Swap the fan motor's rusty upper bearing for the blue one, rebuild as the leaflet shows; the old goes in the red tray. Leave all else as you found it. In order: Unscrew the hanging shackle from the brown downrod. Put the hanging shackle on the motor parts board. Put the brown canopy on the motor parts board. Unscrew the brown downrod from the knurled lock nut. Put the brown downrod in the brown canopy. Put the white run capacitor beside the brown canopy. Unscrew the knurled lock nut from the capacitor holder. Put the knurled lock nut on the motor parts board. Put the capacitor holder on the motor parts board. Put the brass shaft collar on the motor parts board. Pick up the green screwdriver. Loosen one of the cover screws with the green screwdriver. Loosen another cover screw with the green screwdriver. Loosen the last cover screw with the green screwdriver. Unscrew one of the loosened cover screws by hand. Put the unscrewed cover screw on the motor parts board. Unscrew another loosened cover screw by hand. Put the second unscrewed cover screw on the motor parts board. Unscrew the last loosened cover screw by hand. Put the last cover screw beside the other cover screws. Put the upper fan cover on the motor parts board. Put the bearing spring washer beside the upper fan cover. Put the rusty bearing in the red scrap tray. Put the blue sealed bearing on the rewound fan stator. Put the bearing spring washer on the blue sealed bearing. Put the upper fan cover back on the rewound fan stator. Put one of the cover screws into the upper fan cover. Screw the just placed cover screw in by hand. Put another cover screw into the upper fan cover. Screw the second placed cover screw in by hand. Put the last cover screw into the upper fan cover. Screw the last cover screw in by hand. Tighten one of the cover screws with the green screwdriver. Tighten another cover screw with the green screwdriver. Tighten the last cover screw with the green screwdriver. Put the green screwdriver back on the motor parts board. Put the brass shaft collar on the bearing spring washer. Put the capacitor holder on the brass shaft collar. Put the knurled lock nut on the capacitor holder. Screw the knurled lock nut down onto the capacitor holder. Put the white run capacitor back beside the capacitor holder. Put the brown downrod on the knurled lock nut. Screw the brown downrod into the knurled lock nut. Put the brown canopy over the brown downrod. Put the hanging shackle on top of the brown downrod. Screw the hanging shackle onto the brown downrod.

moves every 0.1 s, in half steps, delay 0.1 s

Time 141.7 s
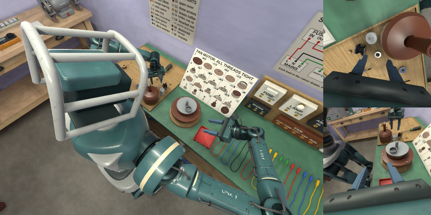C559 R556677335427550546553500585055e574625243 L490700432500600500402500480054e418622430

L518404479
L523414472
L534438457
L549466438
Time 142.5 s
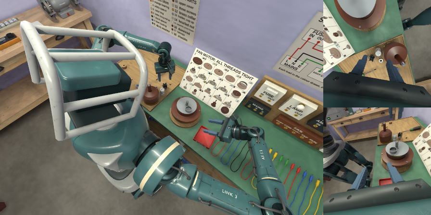C559 R556677335427550546553500585055e573626243 L509678408499600500402499480054e437613427

L567500417
L567500417
L567502417
L567502417e583496451
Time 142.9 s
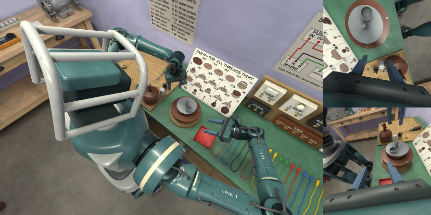C559 R556677335427550546553500585055e573626243 L522678392499600500402499480054e456613419

L563510422
L560526425
L548534441
L532532458
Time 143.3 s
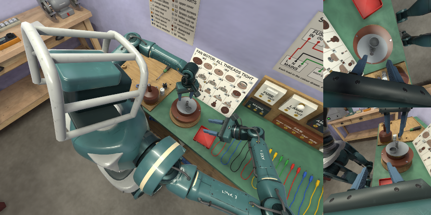C559 R556677335427550546553500585055e573626243 L535682376499600500402499480054e471615409

L517522477
L507510492
hold
hold
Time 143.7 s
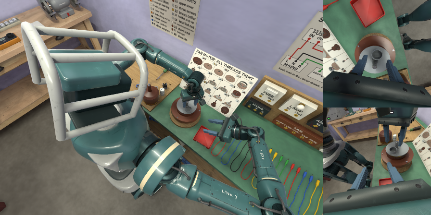C559 R556677335427550546553500585055e573626243 L539686371499600500402499480054e474617406

L500500500
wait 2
L500506500
L500514500
L499530498
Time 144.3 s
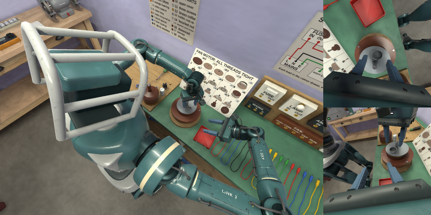C559 R556677335427550546553500585055e573626243 L539687371500600499402500480054e474618406

L499542498
L499546498
L500542500
L500528500
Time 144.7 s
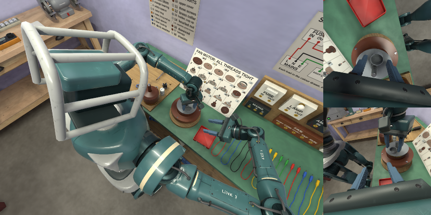C559 R556677335427550546553500585055e573626243 L539696371499600499402499480054e475623406

L500514500
L500506500
hold
hold
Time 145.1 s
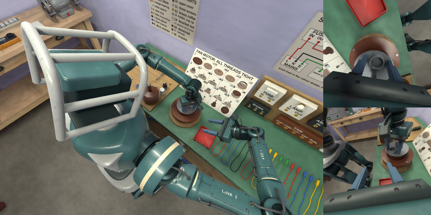C559 R556677335427550546553500585055e573626243 L539698371500600500402500480054e475624406

L500500500500500500474
hold
hold
hold
hold
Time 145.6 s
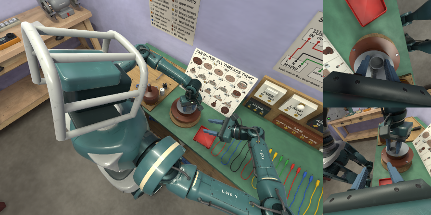C559 R556677335427550546553500585055e573626243 L539698371500600500402500480037e475624406

hold
L500498500
L500492500
L500486500
L501472502
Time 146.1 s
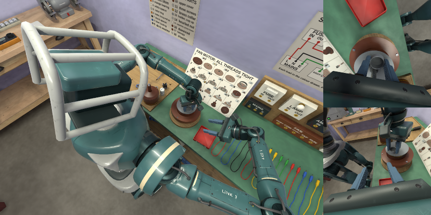C559 R556677335427550546553500585055e573626243 L539697371500600499402500480037e475623406

L501460502
L500450500
L499450498
L500460500
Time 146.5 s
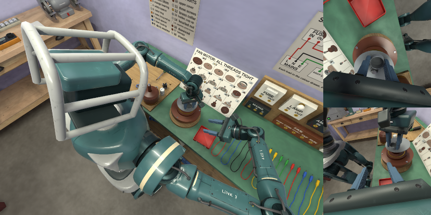C559 R556677335427550546553500585055e573626243 L539688371500600499402500480037e474618406

L500474500
L500488500
hold
hold
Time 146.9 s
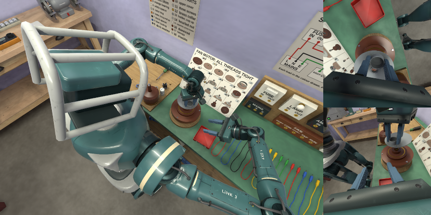C559 R556677335427550546553500585055e573626243 L538683371500600499402500480037e473616406

hold
L490496515500496500500
L476494531500488500500
L459488556500480500500
L444484573500474500500
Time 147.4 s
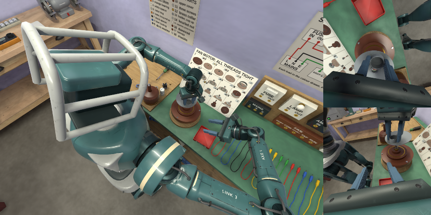C559 R556677335427550546553500585055e573626243 L535683375500600499403500474037e468615412

L437482581500472500500
L437482581501472502500e426482544
L438482583501470502500e425482538
L436482584501470502500e419486534
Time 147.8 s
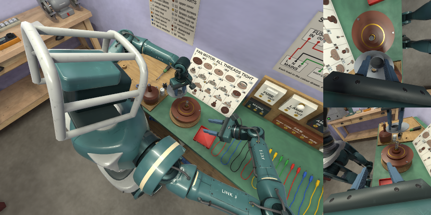C559 R556677335427550546553500585055e573625243 L522678393500600500411500455037e451612422

L434486585501470502500e418492530
L434490585500470500500e420496524
L436496584500470500500e420500520
L435498587501470502500e422500514
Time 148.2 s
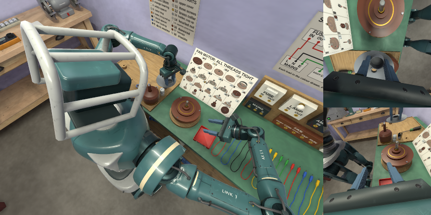C559 R556677335427550546553500585055e573626243 L508676411500600500423500436037e432611427

L436498584501470502500
L436500584500470500500
L434500585500470500500
L436500584501470502500
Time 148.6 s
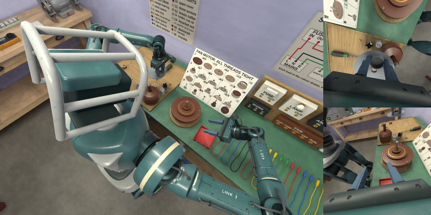C559 R556677335427550546553500585055e573626243 L493676429501600500440500420037e417612429

L437500586501470502500
L438504583501470502500
L438516580500470500500
L441532577500470500500e466508495
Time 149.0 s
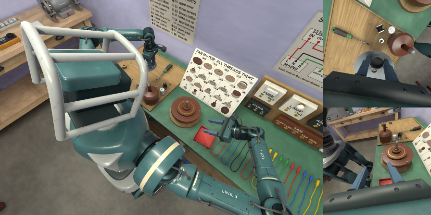C559 R556677335427550546553500585055e573626243 L480677447500600499459499409037e406615428

L446550569500470500500e478514498
L452562564503470501500
L452572564503470501500
L452572564502470499500
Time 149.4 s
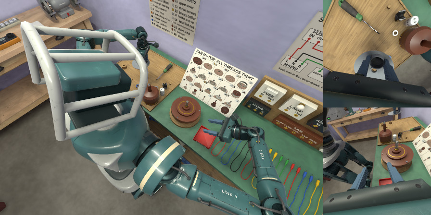C559 R556677335427550546553500585055e573626243 L467690464500600499483499401037e403619428

L450572563500470500500
L451572562501470502500
L454572563501470502500
L453570561502472499500
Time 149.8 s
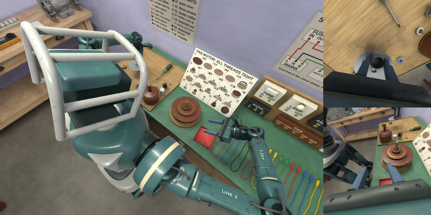C559 R556677335427550546553500585055e573626243 L458704476500600499503499400037e405627429

L461568550502476499500
L471566538502482499500
L487558523
L496550509501498502500
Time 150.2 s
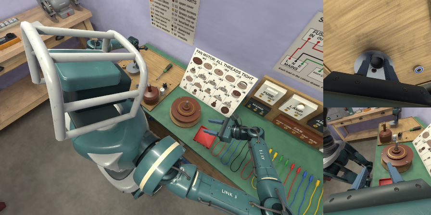C559 R556677335427550546553500585055e573626243 L450719485501600499519499402037e411636429

L500532500
L502516499
hold
L500504500500500500500
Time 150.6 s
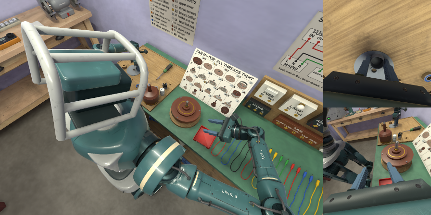C559 R556677335427550546553500585055e573626243 L450724486500600499520499402037e414638428

hold
hold
L500504500500500500517
hold
hold
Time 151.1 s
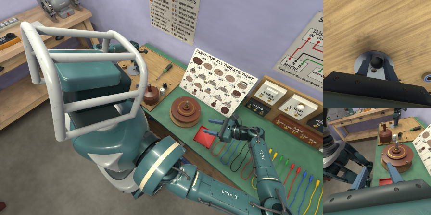C559 R556677335427550546553500585055e573626243 L450725486501600499520499402048e414639428

hold
hold
hold
L502490499
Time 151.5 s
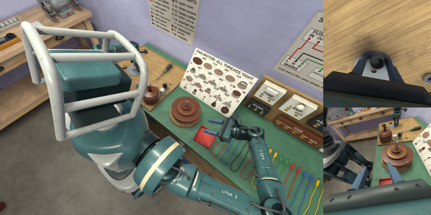C559 R556677335427550546553500585055e573626243 L450725486501600499520499402054e414639428

L502476499
L499466498
L503462496
L514462484500502500480
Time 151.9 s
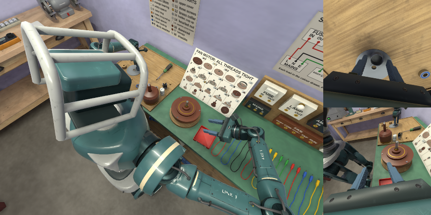C559 R556677335427550546553500585055e573626243 L450718485501600500519499402054e411635429

L532462463500506500500e480464501
L546460442500512500500
L554454431500514500500
L558450426498514501500
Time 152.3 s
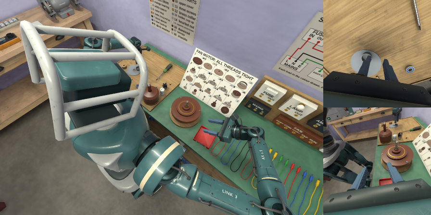C559 R556677335427550546553500585055e574626243 L461708473500600500511500401034e406627429

L563450426498514501500
L563452426498514501500
L562452424500514500500
L563458422499514498500e522474502
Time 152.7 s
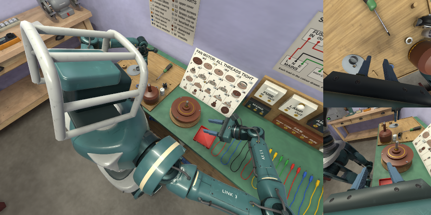C559 R556677335427550546553500585055e574626243 L474698457500600501500501400034e407622429

L564472421497514499500
L566482420498514501500
L569486416500514500500
L568488419500514500500
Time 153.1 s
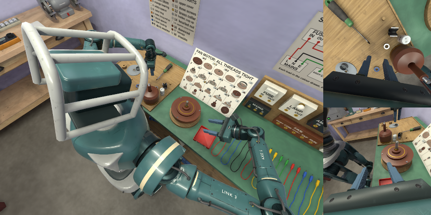C559 R556677335427550546553500585055e573626243 L488694439500600500490500401034e415619429

L569488416498514501500
L567490417498514501500
L567490417499514498500e570490492
L569488416499514498500
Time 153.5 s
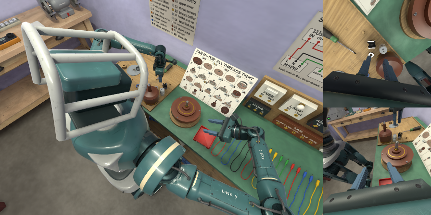C559 R556677335427550546553500585055e573626243 L501692423500600500481500402034e429617429

L569488416500514500500
L567490417500514500500
L568490419499514498500
L569488416499514498500
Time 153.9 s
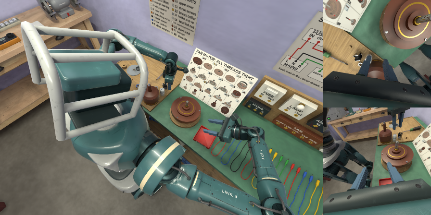C559 R556677335427550546553500585055e573626243 L516689405500600500470500404034e446616424

L567488417500514500500
L568488419500514500500
L566490420500514500500e576494451
L557490429499512498500
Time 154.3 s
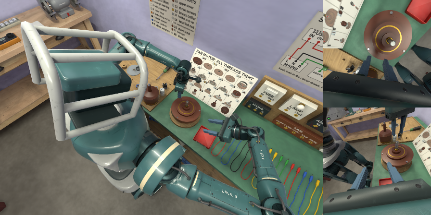C559 R556678335427550546553500585055e573626243 L532687385499600500459500409034e463616415

L541492449499508498500
L525496471
L510500488500502500500
hold
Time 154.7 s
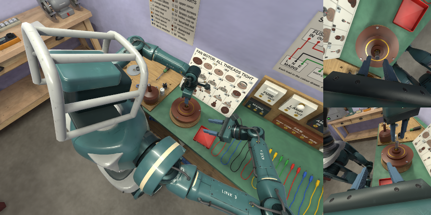C559 R556677335427550546553500585055e573626242 L537686380500600500457499410034e470616410

hold
hold
hold
L501508502
L500518500
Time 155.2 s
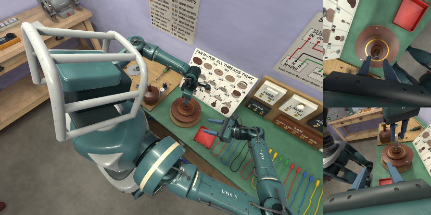C559 R556677335427550546553500585055e573626242 L537686380500600500457500410034e470616410

L500536500
L500550500
L500556500
L500552500
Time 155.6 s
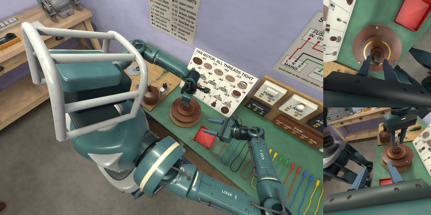C559 R556677335427550546553500585055e573626242 L537697380499600500457499410034e471622409

L500536500
L499520498
hold
L500502500
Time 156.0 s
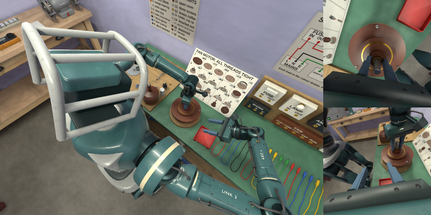C559 R556677335427550546553500585055e573626242 L537701380500600500457500410034e471625409

hold
L500500500500500500479
hold
hold
hold
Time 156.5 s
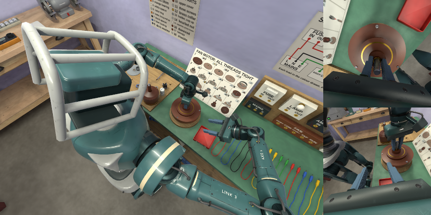C559 R556677335427550546553500585055e573626243 L537701380500600500457500410021e471625409

hold
hold
L500496500
L500490500500500500490
L500476500
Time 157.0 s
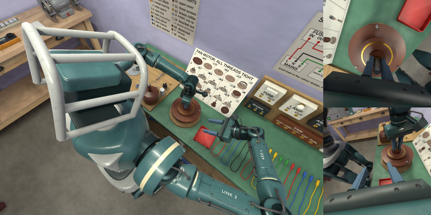C559 R556677335427550546553500585055e573626243 L537700380500600500457500410020e471624409

L500460500
L500446500
L500436500
L500442500
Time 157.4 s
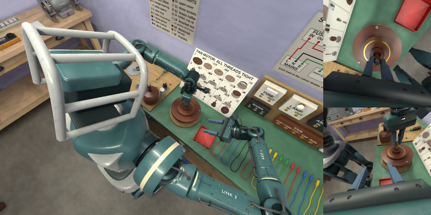C559 R556677335427550546553500585055e573626242 L537690380500600500457500410020e470618410

L500456500
L500476500
hold
L500498500
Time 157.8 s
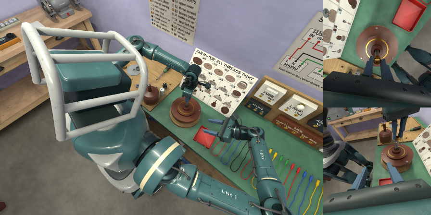C559 R556677335427550546553500585055e573626243 L537683380500600500457500410020e469615410

hold
hold
L496488514500494500500
L488476529500488500500
L476466549500480500500
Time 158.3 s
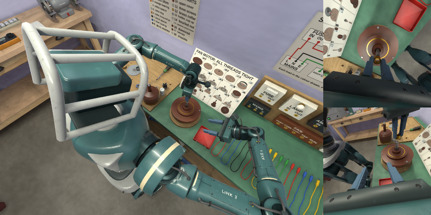C559 R556677335427550546553500585055e573626242 L535680384500600500462500407020e467614412

L464466569500472500500
L458476583500468500500
L457490589500466500500
L456498591501468502500e442492531
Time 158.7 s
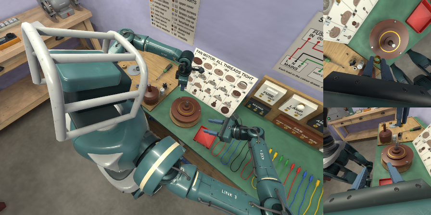C559 R556677335427550546553500585055e573626242 L527676399500600499482500402020e455611419

L454500592501468502500e444496527
L454500592500466500500e445500525
L454502592500466500500e448502521
L453500595500468500500
